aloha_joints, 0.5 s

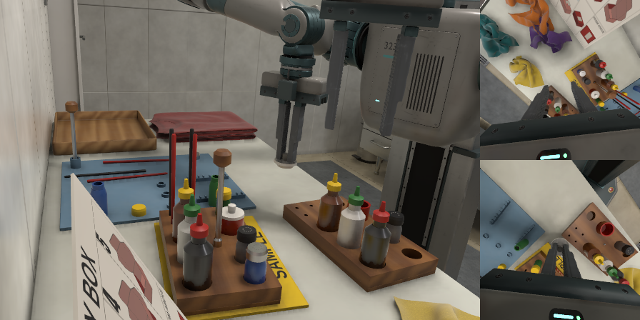R joints 108 26 -103 130 -81 77 81, 429 -73 152, 0 0 -100, -34 94 0, 14. L joints 124 36 -110 97 -64 88 -84, 601 202 309, 1 0 -100, 64 -77 1, 57. Torso joints 655. Base. Camera 1044 499 429, -61 -72 -34, -77 63 7
[2.157, 0.625, -1.912, 1.687, -1.110, 1.537, -1.470, 0.45, 1.886, 0.460, -1.796, 2.264, -1.410, 1.336, 1.411, 0.11, 0.655, 0.000, 0.000, 0.000]

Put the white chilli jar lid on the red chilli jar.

[2.158, 0.625, -1.912, 1.687, -1.110, 1.536, -1.470, 0.45, 1.921, 0.108, -1.709, 2.347, -1.386, 1.266, 1.843, 0.00, 0.655, 0.000, 0.000, 0.000]
